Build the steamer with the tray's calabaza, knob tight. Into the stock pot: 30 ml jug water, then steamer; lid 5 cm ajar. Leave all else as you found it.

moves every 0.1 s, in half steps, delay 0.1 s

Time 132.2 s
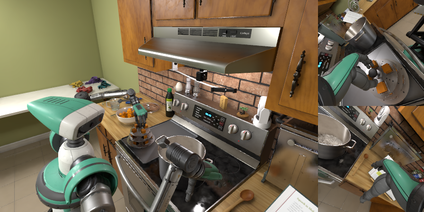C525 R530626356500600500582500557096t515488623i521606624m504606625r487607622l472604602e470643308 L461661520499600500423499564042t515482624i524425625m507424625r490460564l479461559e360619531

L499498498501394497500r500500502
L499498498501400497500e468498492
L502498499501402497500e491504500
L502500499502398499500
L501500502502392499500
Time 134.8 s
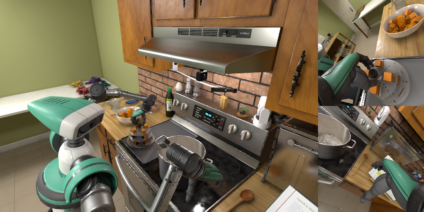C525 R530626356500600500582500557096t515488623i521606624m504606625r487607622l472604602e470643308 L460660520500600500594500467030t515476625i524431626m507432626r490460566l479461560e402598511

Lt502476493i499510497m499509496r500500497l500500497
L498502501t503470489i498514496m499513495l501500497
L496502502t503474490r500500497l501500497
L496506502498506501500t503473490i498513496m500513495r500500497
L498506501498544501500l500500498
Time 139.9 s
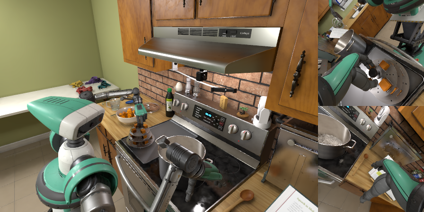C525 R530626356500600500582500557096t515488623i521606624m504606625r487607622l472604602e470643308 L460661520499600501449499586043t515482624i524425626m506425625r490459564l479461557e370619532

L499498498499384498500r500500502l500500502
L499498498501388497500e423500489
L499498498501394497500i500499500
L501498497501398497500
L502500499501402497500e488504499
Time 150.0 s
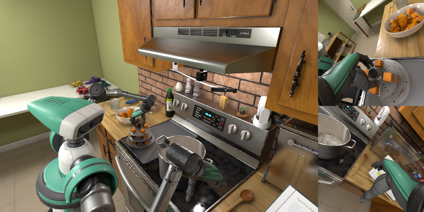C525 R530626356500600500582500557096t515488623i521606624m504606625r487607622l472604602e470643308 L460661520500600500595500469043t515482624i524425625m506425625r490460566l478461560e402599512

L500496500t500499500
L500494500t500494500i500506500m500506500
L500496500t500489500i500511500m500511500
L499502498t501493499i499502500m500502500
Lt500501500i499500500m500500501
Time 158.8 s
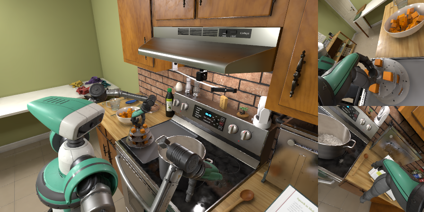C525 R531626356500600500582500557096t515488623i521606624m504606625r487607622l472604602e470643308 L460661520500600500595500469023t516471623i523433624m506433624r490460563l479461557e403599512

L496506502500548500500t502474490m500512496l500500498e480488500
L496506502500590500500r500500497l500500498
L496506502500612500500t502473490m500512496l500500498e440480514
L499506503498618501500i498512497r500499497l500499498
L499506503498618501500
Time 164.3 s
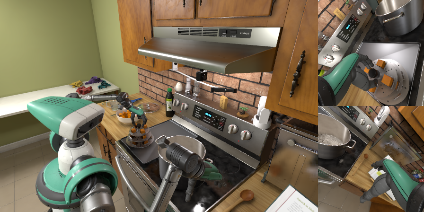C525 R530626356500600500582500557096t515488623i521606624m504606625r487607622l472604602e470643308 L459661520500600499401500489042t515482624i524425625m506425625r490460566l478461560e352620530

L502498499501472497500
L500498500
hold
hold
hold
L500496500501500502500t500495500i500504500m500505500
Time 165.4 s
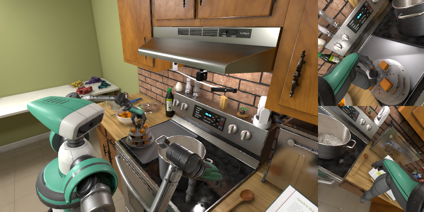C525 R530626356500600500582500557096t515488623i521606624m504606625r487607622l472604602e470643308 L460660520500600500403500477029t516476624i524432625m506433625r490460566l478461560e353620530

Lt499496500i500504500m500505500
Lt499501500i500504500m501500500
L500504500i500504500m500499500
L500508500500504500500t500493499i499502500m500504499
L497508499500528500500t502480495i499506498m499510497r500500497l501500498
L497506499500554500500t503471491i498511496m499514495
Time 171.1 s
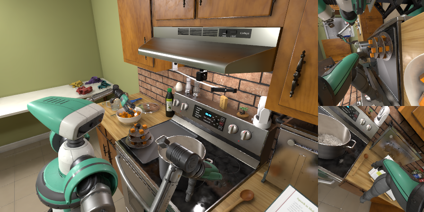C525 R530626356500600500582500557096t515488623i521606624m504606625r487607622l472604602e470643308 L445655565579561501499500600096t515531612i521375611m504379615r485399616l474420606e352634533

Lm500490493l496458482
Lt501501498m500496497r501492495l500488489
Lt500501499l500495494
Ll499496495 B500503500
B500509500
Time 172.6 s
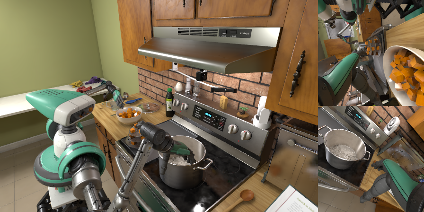C525 R507626389500600500581500558096t515488623i521606624m504606625r487607622l472604602e448643341 L421655598579561501498500600096t515537606i521371607m504369608r488369604l469375583e328634564

B499563501
B499565502
B499565502
B499564502
B499563502
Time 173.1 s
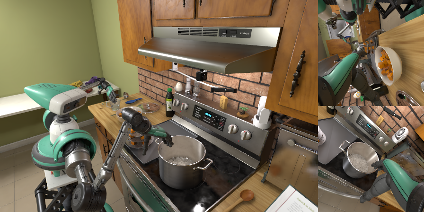C525 R488626417500600500581500558096t515488623i521606624m504606625r487607622l472604602e428643368 L400655625579561502498501600096t515537606i521371607m504369608r488369604l469375583e307634591

B499561502
B499559501
B499555501
B499551501
B499546502
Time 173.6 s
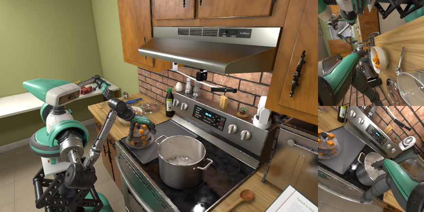C525 R470625441500600500581500559096t515488623i521606624m504606625r487607622l472604602e411643392 L381655649579561502497501600096t515537606i521371607m504369608r488369604l469375583e289634614

B499541501
B500536501
B500529501
B500523501
B499516500
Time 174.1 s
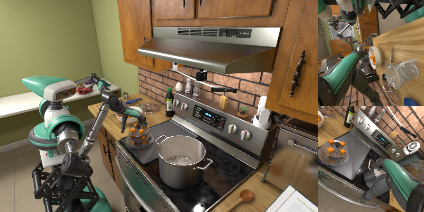C525 R460625456500600500581500559096t515488623i521606624m504606625r487607622l472604602e401643406 L370655663579561502497501600096t515537606i521371607m504369608r488369604l469375583e278634628

B500509500
hold
hold
hold
hold
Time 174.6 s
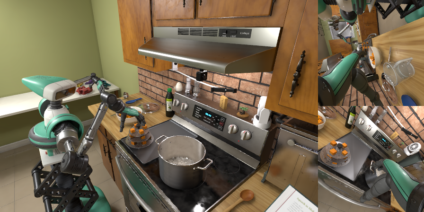C525 R459626457500600500581500559096t515488623i521606624m504606625r487607622l472604602e400643408 L369654664579562502497500600096t515537606i521371607m504369608r488369604l469375583e277634630

hold
hold
hold
hold
L497514499t500495505i500505505m500505505r500505505l501504505
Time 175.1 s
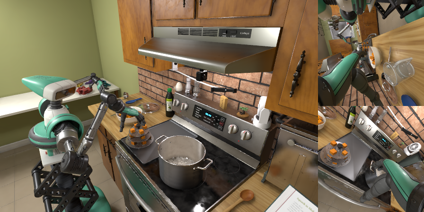C525 R459626457500600500581500559096t515488623i521606624m504606625r487607622l472604602e400643408 L369655664579561502497500600096t515537606i521371607m504369608r488369604l469375583e277634630

L493534499t500489509i500511509m500511509r500510509l503508509
L493562499t501493506i500502501m500502500r500506505l502505505
L496578500t501487507i500507503m500504501r500505504l501504504
L497572499t500501499i500504502m500504503r500503503l500502502
L499550498t500502499i500502503m500503504
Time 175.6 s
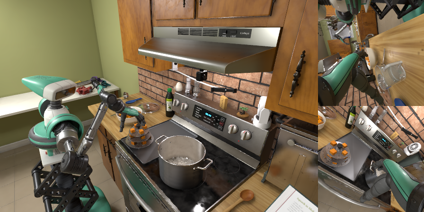C525 R459626457500600500581500559096t515488623i521606624m504606625r487607622l472604602e400643408 L368669664579562502497501600096t515524616i521381614m504378614r488379613l471383592e274638629

L499524498t500503499i500501502m500503504r500502501
Lt500499500m500502501
L498500501t500495502i500505502m500504501
Lt500482507i500511505m500507502
L500500500t500500501i500499500m500499500
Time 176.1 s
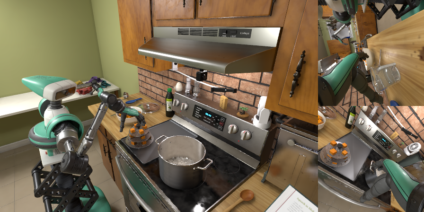C525 R459626457500600500581500559096t515488623i521606624m504606625r487607622l472604602e400643408 L368673664579561502497500600096t515520617i521386618m504384618r488381614l471383593e274638629

Lt500505498
L502502499
L512510501
L526520504503498501500
L544534504
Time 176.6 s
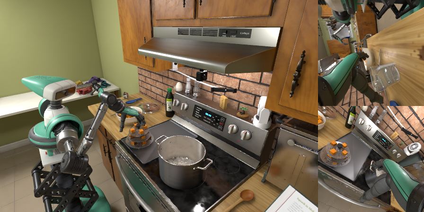C525 R459626457500600500581500559096t515488623i521606624m504606625r487607622l472604602e400643408 L370675664579562503496500600096t515525616i521382617m504381617r488381614l471383593e276639630

L555544506e547522512
L550540504e547528512
L536530501e531524506
L518512501
hold
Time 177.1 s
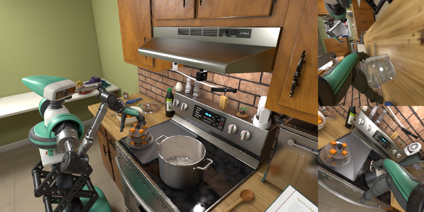C525 R459626457500600500581500559096t515488623i521606624m504606625r487607622l472604602e400643408 L381683665578562503496499600096t515525616i521382617m504381617r488381614l471383593e286643632

hold
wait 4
L498500501
hold
hold
hold
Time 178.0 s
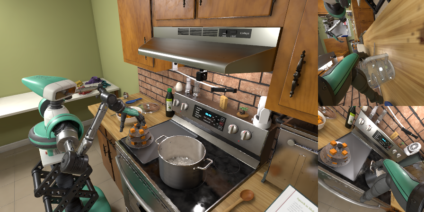C525 R459626457500600500581500559096t515488623i521606624m504606625r487607622l472604602e400643408 L381683665578562504496499600096t515525616i521382617m504381617r488381614l471383593e285643632

L503500501t500496503i500507504m500506504r500505504l500504504
L504502500t500489506i500512507m500511507r500510507l500510508
Lt500489507i500512507m500512507r500512507l501511508
Li500512505m500513504r500513504l501510507
Lt500494502i500512502m500512501r500513502l501509506
Lt500491502i500509501m500512500r500511500l500507504
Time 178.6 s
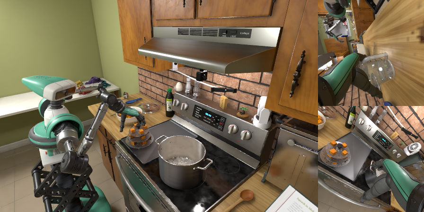C525 R459626457500600500581500559096t515488623i521606624m504606625r487607622l472604602e400643408 L381684665578562504496499600096t515514622i521397625m504397625r488396621l472396603e286643632

Lt500489502i500499500m500512500r500512500l500506503
Lt500496500i500496500m500499500r500499500l500504502
Lt500490502i500510501m500504500r500503500l500505502
Lt500473502i500522501m500509500r500505501
Lt501459500i500527500m500515500r500508501
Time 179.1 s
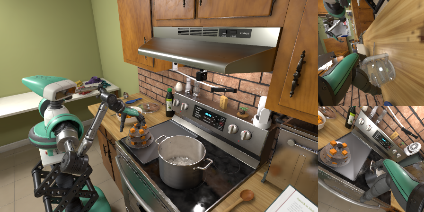C525 R459626457500600500581500559096t515488623i521606624m504606625r487607622l472604602e400643408 L381684665578562504496499600088t516506624i521404626m504403625r487403621l472406607e286643632

Lt501459500i499523501r500508501
Lt501453500i499528498m500520498l500503501
L499496498l500506501
L499480498t500454499r501507500e495504498
L500458500t500453499l501502500e497504499
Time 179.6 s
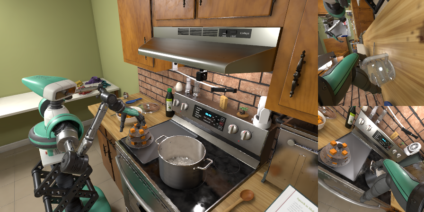C525 R459626457500600500581500559096t515488623i521606624m504606625r487607622l472604602e400643408 L381684665578562504496499600086t516505625i521405625m504404625r487404622l472411609e286644632

L499424498499496498500e491494500
L501396493500492500500
L504382480500490500500t497454499r501508501l500501501
L509384467500490500500
L516394453500488500500
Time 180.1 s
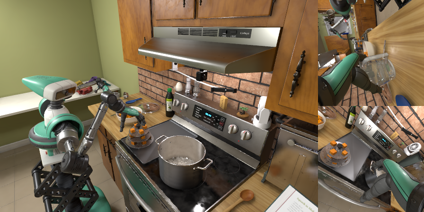C525 R459626457500600500581500559096t515488623i521606624m504606625r487607622l472604602e400643408 L382662663578562508490499600086t517505625i521405625m504404625r487404622l472412609e282640631

L524402441500488500500
L528414426499488498500
L532424415499488498500t496454499i500529498r501507500e485480496
L534440406499488498500e489480496
L537450398500488500500e497482497
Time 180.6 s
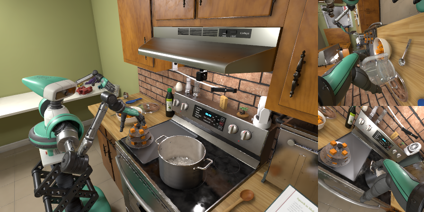C525 R459626457500600500581500559096t515488623i521606624m504606625r487607622l472604602e400643408 L389640646577562517479499598086t516505625i521405625m504404625r487404622l472413609e279635630

L538462395500488500500e503486501
L540470394499488498500e513484499
L541480392499488498500e516484502
L541482392499488498500e525480502
L540488390500488500500e536472501
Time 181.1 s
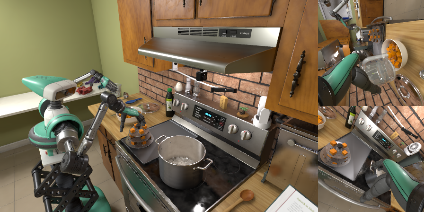C525 R459626457500600500581500559096t515488623i521606624m504606625r487607622l472604602e400643408 L400632619574562526468500595086t515505625i522405625m504404625r488403622l472413610e283630630

L541494392500488500500
L543496391499488498500
L543498391499488498500
L543496391499488498500e565450488
L543498391500488500500e572442480
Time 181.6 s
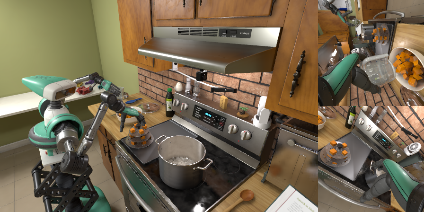C525 R459626457500600500581500559096t515488623i521606624m504606625r487607622l472604602e400643408 L411631592571562534457500590086t515505625i522405625m504404625r488403622l472413610e297621630

L543498391500488500500r501508501l500499500e580442473
L542498389500488500500e585442464
L543498391501488497500e589444453
L544498393501488497500e589446444
L542498393500488500500e591452435
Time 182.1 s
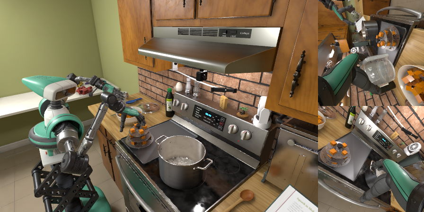C525 R459626457500600500581500559096t515488623i521606624m504606625r487607622l472604602e400643408 L422631564567562541448500585086t515505625i522405625m504404625r488403622l472412610e318606619

L540496399500488500500e586458428
L532496420499490498500e566470437
L524496445499492498500
L512496477t498455499i498530498l501500499
L504496494
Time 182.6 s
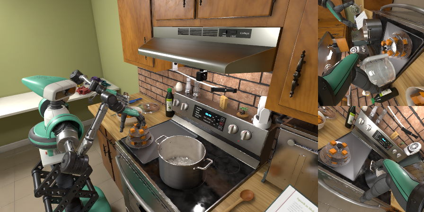C525 R459626457500600500581500559096t515488623i521606624m504606625r487607622l472604602e400643408 L430631543563562547441500580086t515505625i522405625m504404625r488403622l472412610e333599606

hold
hold
hold
B500498500
B500493500
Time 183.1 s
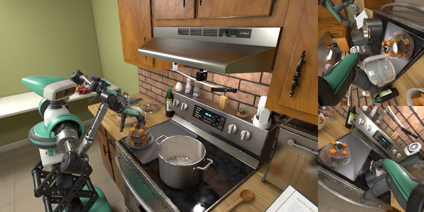C525 R459626457500600500581500559096t515488623i521606624m504606625r487607622l472604602e400643408 L430631543563562547441500580086t515505625i521405625m504404625r488403622l472412609e333599606

B500487500
B500482500
B501477500
B501471500
B500466500
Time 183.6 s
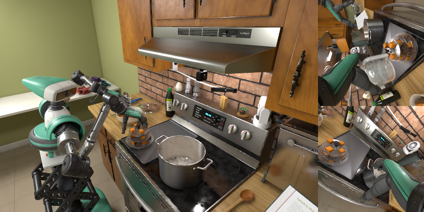C525 R464626450500600500581500559096t515488623i521606624m504606625r487607622l472604602e406643400 L435631536563562546441500580086t515505625i521405625m504404625r488403622l472412609e340599598

B500462500
B501459500
B501455500
B501451500
Lt498456500r502508501l499500500 B501447500
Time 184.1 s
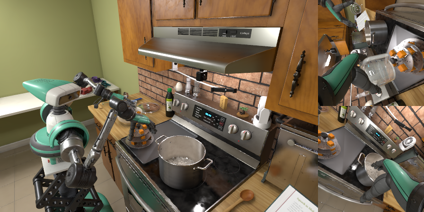C525 R477626434500600500581500559096t515488623i521606624m504606625r487607622l472604602e419643382 L448631520563562546441500580086t515505625i521405625m504404625r488403622l472412609e353599580

B501445500
B500443500
B500442500
B501441500
Lr501507500l501500501 B501440500
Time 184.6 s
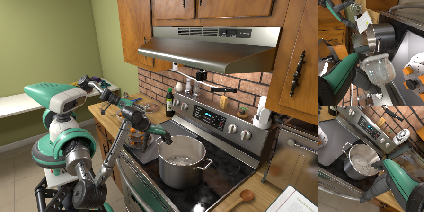C525 R494626410500600500581500559096t515488623i521606624m504606625r487607622l472604602e437643359 L466631496563562547441500580086t515506625i521405625m504404625r488403622l471412609e371599557

B501440500
B501441500
B501442500
B500443500
B500445500
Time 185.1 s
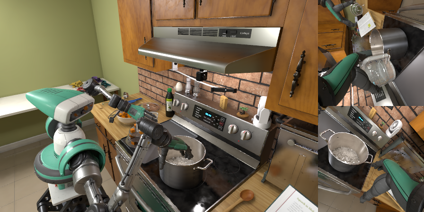C525 R513626386500600500581500559096t515488623i521606624m504606625r487607622l472604602e456643334 L484631472563562547441500580086t515506625i521405625m504404625r488403622l472412610e389599533

B501448500
B501451500
B501454500
B501458500
B501462500
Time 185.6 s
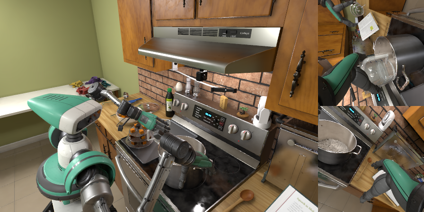C525 R529626365500600500581500559096t515488623i521606624m504606625r487607622l472604602e471643315 L500631451563562547441500580086t515506625i521405625m504404625r488403622l472412610e404599513

B500466500
B500471500
B500476500
B500481500
B500487500
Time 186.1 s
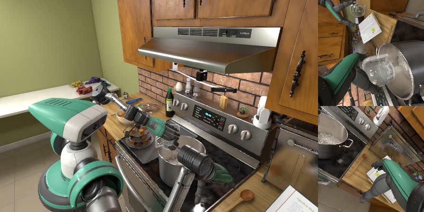C525 R538626353500600500581500559096t515488623i521606624m504606625r487607622l472604602e479643303 L509631439563562547441500580086t515506625i521405625m504404625r488403622l472412610e413599502

B500493500
hold
hold
hold
hold
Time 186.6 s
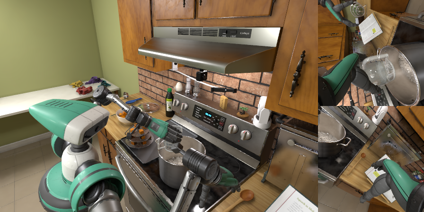C525 R539626351500600500581500559096t515488623i521606624m504606625r487607622l472604602e480643302 L511631437563562547440500580086t515506625i521405625m504404625r488403622l472412610e414599500

hold
hold
hold
Lt498457500i499531498m501520498r501508501l500500499
hold
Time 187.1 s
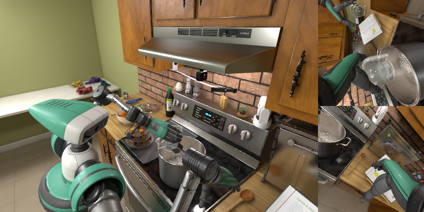C525 R539626351500600500581500559096t515488623i521606624m504606625r487607622l472604602e480643302 L511631437563562547441500580086t515506625i521405625m504404625r488403622l472412610e414599500

hold
L499496498497500503500
L498496496494500507500
L498494495491500515500
L499492492486500522500
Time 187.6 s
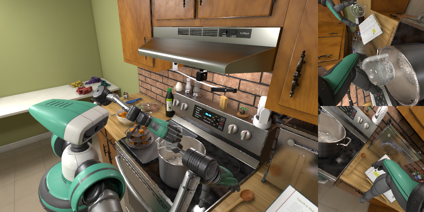C525 R539626351500600500581500559096t515488623i521606624m504606625r487607622l472604602e480643302 L510631437561565545441500580086t515506625i521406625m505404625r488403622l472412609e414600500

L498490490482500528500
L500492489479500531500
L500492491477500532500
L502494495475500533500
L503494497475500533500t499457500r501507501
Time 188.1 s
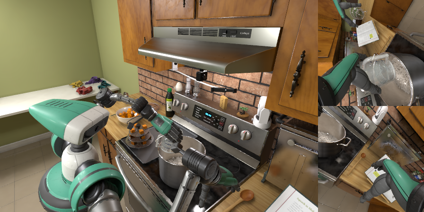C525 R539626351500600500581500559096t515488623i521606624m504606625r487607622l472604602e480643302 L510630434541585531441499581086t515506625i521406625m505404625r488403622l472412609e420604498

L504496498478500534500e528518485
L504498498478500534500
L504498500477498532500
L505502502478498530500
L505502502480500524500
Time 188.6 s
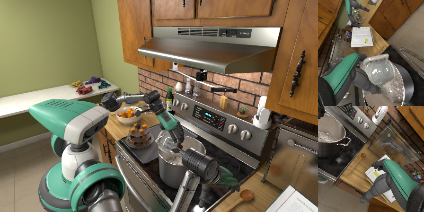C525 R539626351500600500581500559096t515488623i521606624m504606625r487607622l472604602e480643302 L510631433514598512441498581086t515506625i521406625m505404625r488403622l472412609e428609494

L503500503486500517500t500458500
L503498501492500512500
L500496500
hold
hold
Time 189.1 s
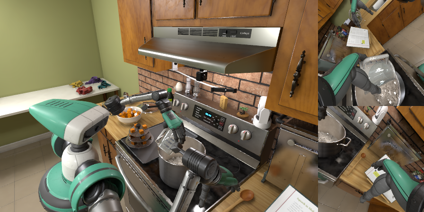C525 R539626351500600500581500559096t515488623i521606624m504606625r487607622l472604602e480643302 L511632433502600504441498581086t515505624i521406625m505404625r488403622l472412609e431612493

Lt501458500
hold
hold
hold
hold
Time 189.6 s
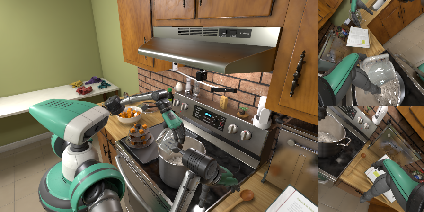C525 R539626351500600500581500559096t515488623i521606624m504606625r487607622l472604602e480643302 L511632433502600504441498581086t515505625i521406625m505404625r488403622l472412609e431612493

hold
hold
hold
hold
L499496503499498503500t502458500m499520498
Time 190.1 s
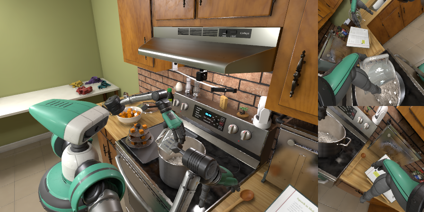C525 R539626351500600500581500559096t515488623i521606624m504606625r487607622l472604602e480643302 L511632433502600504441498581086t515505625i521406625m505404625r488403622l472412609e431612493

L501498502499496507500
L501500502494498511500
L503500501491500513500e508504490
L503500503491500513500
L503500503491500513500
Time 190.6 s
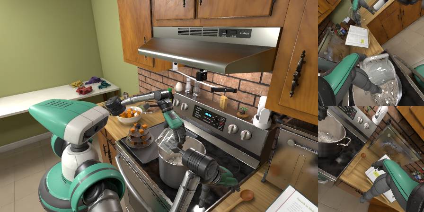C525 R539626351500600500581500559096t515488623i521606624m504606625r487607622l472604602e480643302 L511632433494600499440497580086t516505625i521406625m504404625r488404622l472412609e432612491

L503500503492500510500
L502498504494500507500
Lt499458500i499532498m501520498l501501500
hold
hold
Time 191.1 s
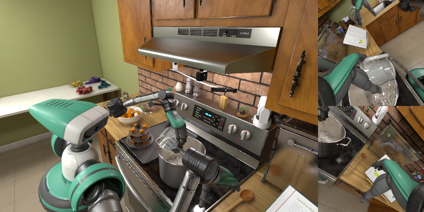C525 R539626351500600500581500559096t515488623i521606624m504606625r487607622l472604602e480643302 L511633434488599495441497580086t516505625i521406625m504404625r488404622l472413609e434614489

hold
hold
hold
hold
hold
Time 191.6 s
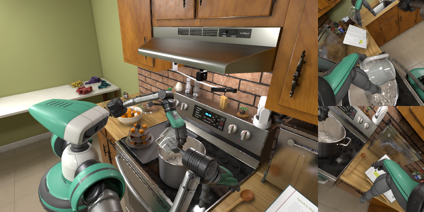C525 R539626351500600500581500559096t515488623i521606624m504606625r487607622l472604602e480643302 L511633434488599495441497580086t516505625i521406625m505404625r488404622l472413609e434614489

hold
hold
hold
hold
hold
